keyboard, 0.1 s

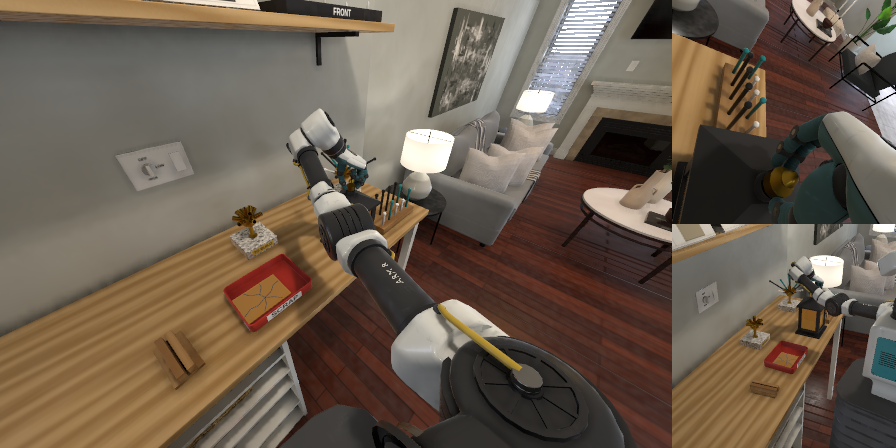R 50 368 668, 0 100 0, 94 0 34, 27, tips 9 25 123, 25 66 125, 7 68 125, -10 41 58, -22 40 52. Base. Head -37 38. Camera 625, 0 62 78, 100 0 0

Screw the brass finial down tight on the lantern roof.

> r1 q3 z9 thumb 2 0 0 index 0 1 0 ring 0 -1 2 little 0 -1 1
